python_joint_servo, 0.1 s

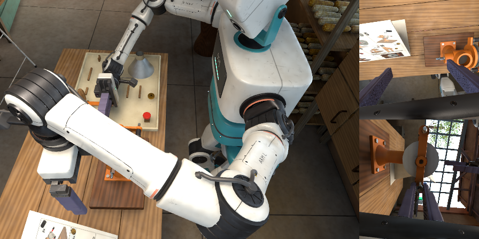R joints 92 22 -128 80 50 49 131, 504 99 160, 1 100 1, 6 -1 100, 16. L joints 134 50 -113 80 -65 106 -150, 470 350 311, 0 0 -100, 4 -100 0, 128. Torso joints 352. Base. Camera 305 577 835, -6 -59 -80, -100 2 6
right.servo_j([1.608, 0.388, -2.241, 1.402, 0.875, 0.858, 2.288])
right.gripper.move(0.016)
left.servo_j([2.335, 0.873, -1.977, 1.394, -1.139, 1.854, -2.618])
left.gripper.move(0.128)
torso.move(0.352)
base.move(0.000, 0.000, 0.000)

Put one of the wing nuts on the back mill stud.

right.servo_j([1.627, 0.363, -2.289, 1.399, 0.936, 0.882, 2.708])
right.gripper.move(0.000)
left.servo_j([2.336, 0.874, -1.985, 1.398, -1.138, 1.848, -2.619])
torso.move(0.354)
